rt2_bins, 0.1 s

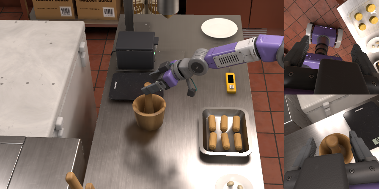R 338 -778 1090, 39 -69 -60, -87 -49 0, 75. L 464 -43 1182, 0 0 -100, 0 -100 0, 94. Camera 1160 211 2163, -47 -59 -66, -76 65 -4

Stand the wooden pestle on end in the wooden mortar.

0 125 134 138 128 128 128 1 128 128 128 128 128 128 0
